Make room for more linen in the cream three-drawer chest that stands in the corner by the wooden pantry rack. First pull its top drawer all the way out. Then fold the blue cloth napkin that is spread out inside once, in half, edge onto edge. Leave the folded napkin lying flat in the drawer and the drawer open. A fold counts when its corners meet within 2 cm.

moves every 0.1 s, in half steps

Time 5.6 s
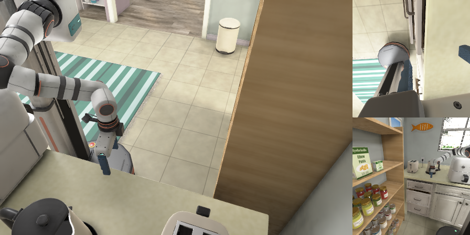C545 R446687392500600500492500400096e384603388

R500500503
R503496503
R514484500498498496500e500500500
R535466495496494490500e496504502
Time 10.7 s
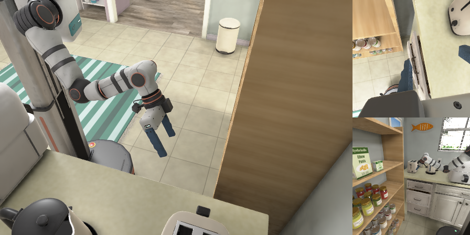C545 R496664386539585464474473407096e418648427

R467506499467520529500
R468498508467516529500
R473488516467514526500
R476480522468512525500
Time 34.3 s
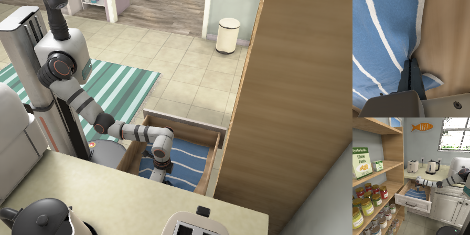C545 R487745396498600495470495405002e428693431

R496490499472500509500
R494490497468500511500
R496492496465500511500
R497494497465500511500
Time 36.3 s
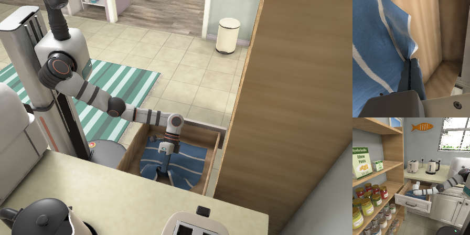C545 R489736403478568430479427435002e436691453

R517484555503500500500
R518488556508500497500
R517490555510500496500
R512492545508500497500
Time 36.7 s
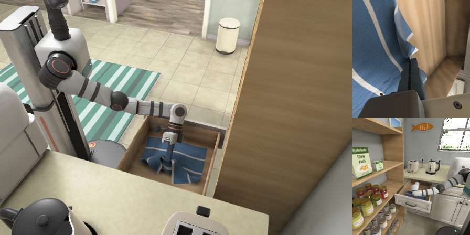C545 R493734415480573434478431431002e438688458

R509494534507500498500
R505496518
hold
hold
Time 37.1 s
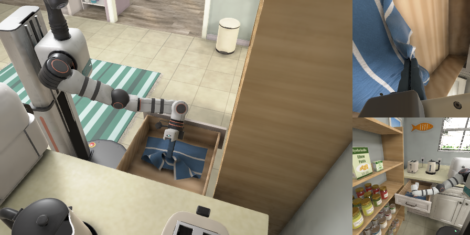C545 R494733418480574436477433429002e439686460

hold
hold
hold
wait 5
R505502518507500498500
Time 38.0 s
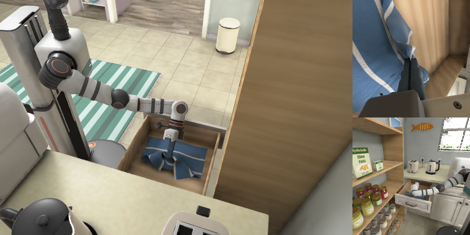C545 R494734418480575437477434429002e439686460

R511504538515500495500
R515504551521500492500
R517506555525498491500
R515510551525498491500
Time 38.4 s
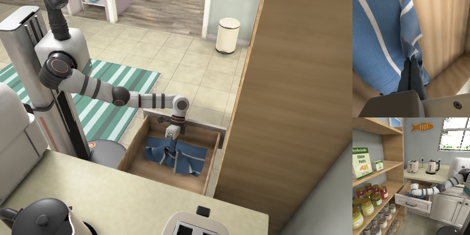C545 R498735429485586450475448418002e440685462

R512512542525500491500
R509512534525500491500
R508512530524500492500
R506512525524500492500
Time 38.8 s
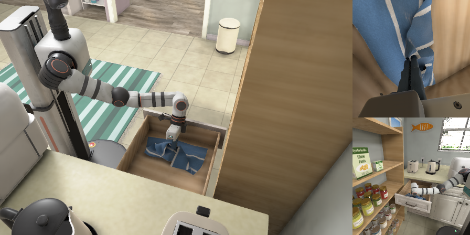C545 R500738436490594467472466410002e439686463

R506512525523500494500
R506512523520500494500
R505508518517500494500
R502504513510500496500
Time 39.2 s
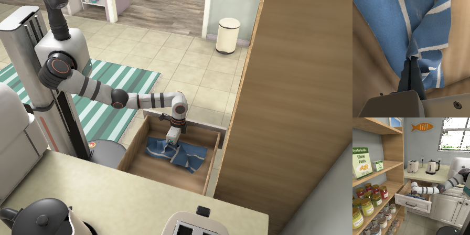C545 R501741441494598481471480406002e438687461

hold
hold
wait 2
R499498501500500500540
hold
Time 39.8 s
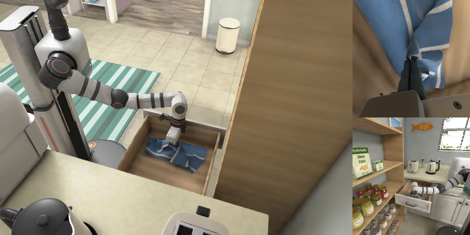C545 R501741441494598481471481406002e438687461

hold
hold
hold
hold
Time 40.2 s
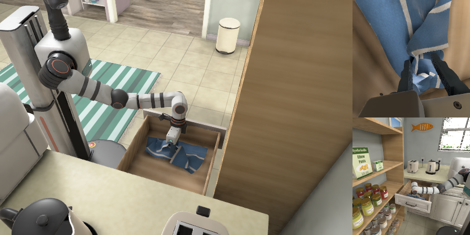C545 R501741441494598482471481406042e438687461

hold
hold
hold
R500488508506500497500
R503474514513502495500
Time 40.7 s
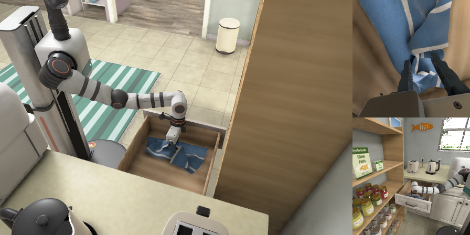C545 R502739442496599485470484406042e438688461

R500464511515506495500
R497460506514510494500
R499466501513510495500
R497472500508508497500
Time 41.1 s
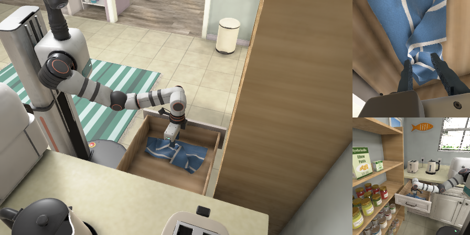C545 R502731442499600495464495407042e438688459

R497482500504504498500
hold
hold
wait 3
R500500500500502500500
